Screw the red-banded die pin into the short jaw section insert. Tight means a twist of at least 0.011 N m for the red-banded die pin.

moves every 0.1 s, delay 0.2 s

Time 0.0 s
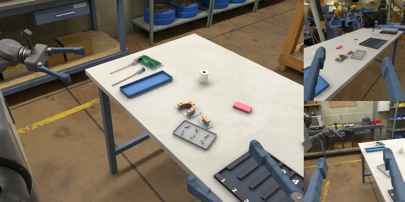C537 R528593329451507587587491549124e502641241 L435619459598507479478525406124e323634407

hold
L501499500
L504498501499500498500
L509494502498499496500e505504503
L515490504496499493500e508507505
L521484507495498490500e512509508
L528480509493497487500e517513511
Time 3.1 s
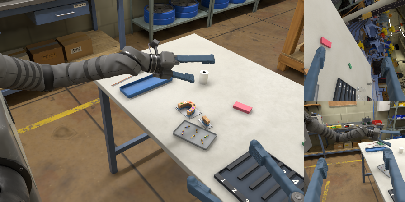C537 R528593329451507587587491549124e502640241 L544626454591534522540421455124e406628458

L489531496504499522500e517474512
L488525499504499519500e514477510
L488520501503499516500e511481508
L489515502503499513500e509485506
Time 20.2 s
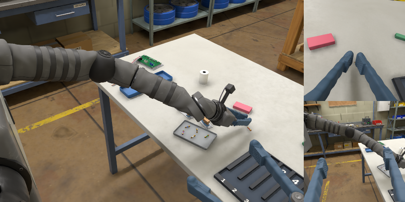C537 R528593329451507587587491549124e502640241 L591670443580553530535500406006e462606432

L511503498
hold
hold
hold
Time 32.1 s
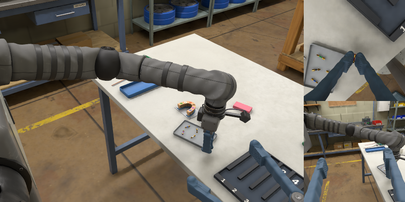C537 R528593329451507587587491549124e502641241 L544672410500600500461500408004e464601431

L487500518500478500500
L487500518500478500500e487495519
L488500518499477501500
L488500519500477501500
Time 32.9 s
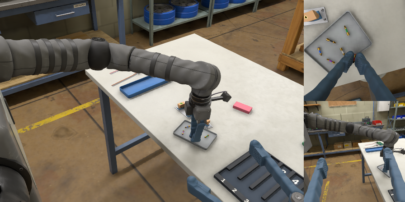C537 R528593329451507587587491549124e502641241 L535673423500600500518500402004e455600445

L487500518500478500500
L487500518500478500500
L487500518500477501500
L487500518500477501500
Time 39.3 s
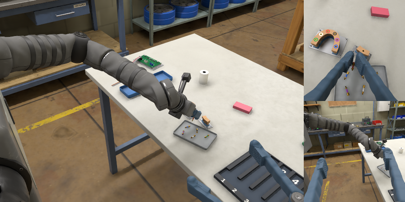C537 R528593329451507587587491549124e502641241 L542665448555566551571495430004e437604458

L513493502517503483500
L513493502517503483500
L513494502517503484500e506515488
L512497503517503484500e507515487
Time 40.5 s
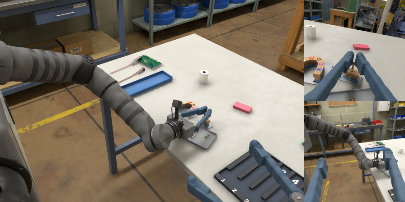C537 R528593329451507587587491549124e502641241 L552664450577509564564500423004e441617448

L501502500502500499500
hold
L500501500502500499500
hold
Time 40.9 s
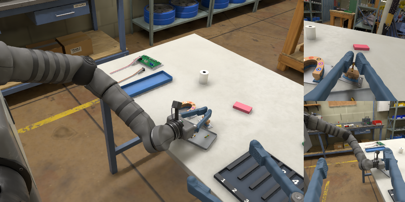C537 R528593329451507587587491549124e502641241 L552664450577507564564500423004e441618447

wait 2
L500501500
hold
L500502500
hold
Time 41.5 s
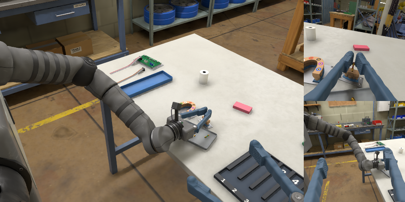C537 R528593329451507587587491549124e502641241 L552664450577506564564501423004e441618447

hold
hold
L500500500
hold
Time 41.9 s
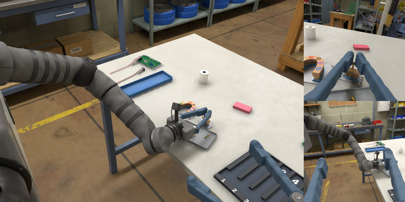C537 R528593329451507587587491549124e502641241 L552665450577506564564501423004e441619447

L500500500500502500500
L500500500500505500500
L501500500500509500500
L501500499500512500500
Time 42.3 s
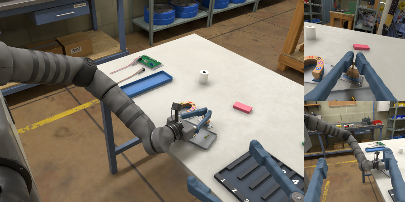C537 R528593329451507587587491549124e502641241 L552665450577506563563501422004e440618448

L501500499500514500500
L500500499500516500500
L500500499500516500500
L500500499500516500500e493480515
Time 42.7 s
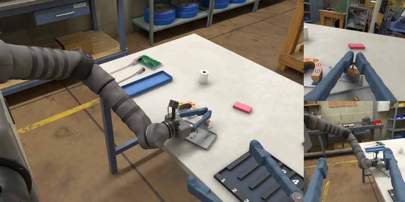C537 R528593329451507587587491549124e502641241 L552665449586506551551501414004e437613453

L500500499500514500500
L500500499500511501500
L500500499500507501500
hold
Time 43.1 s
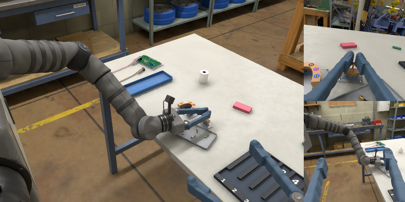C537 R528593329451507587587491549124e502641241 L553665449594506534534500406003e435607458

hold
hold
L499500500500500500510
L499500500500500500504
hold
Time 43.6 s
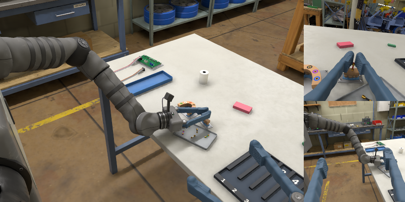C537 R528593329451507587587491549124e502641241 L553665449595506530530501405003e435606459

hold
hold
hold
hold
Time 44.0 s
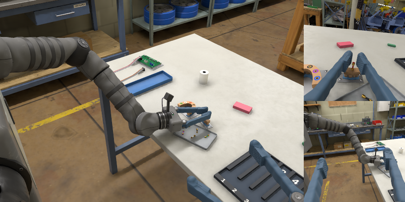C537 R528593329451507587587491549124e502641241 L552665449595506530530501405010e434606459

hold
L502502501499500503500
L504504501498500505500
L505504497498500505500
L505502493498500503500
L510501494
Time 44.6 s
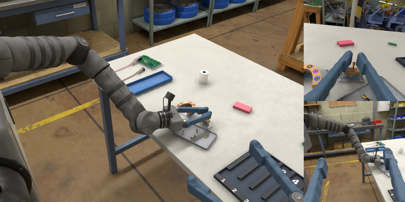C537 R528593329451507587587491549124e502641241 L553666449595510530530500405010e435605459

L516500497
L521500498
L520499501
L510499513
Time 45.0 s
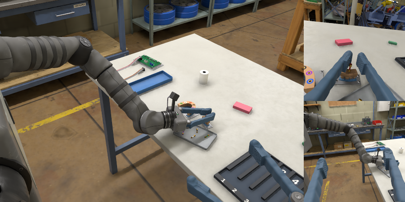C537 R528593330451507587587491549124e502641241 L557666448594512530531500405010e437604457

L499499524e496493505
L488500521
L484501508
L482501493
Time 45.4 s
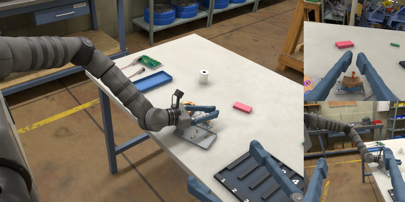C537 R528593329451507587587491549124e502641241 L559666454595512530530500405010e438603457

L482501491
L488501487
R500500500 L497501484
L508501487
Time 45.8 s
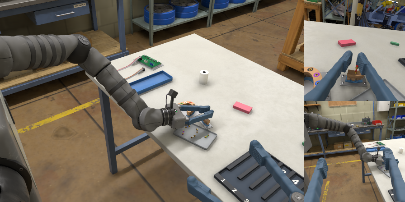C537 R528593329451507587587491549124e502641241 L554666451595512530531500405010e435604459

L517500492
L521499498
L520499501e516498490
R500500500 L511499513
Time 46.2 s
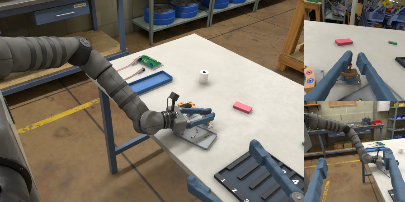C537 R528593330451507587587491549124e502640241 L557666448594512531531500405010e438605457

L499500524
L488501521
L483501507
R500500500 L482500493
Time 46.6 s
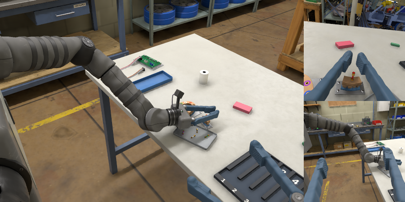C537 R528593329451507587587491549124e502640241 L560666453595512530530500405010e440604456

L481500491
R500500500 L488501487
L498501484e504501497
L508501487
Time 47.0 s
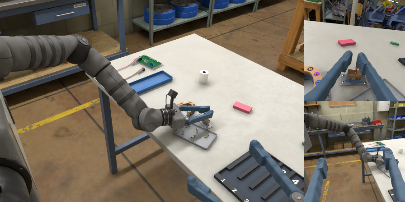C537 R528593329451507587587491549124e502641241 L554666451595512530531500405010e435604459

L517499492
R500500500 L520500498
L520500501
L511500513
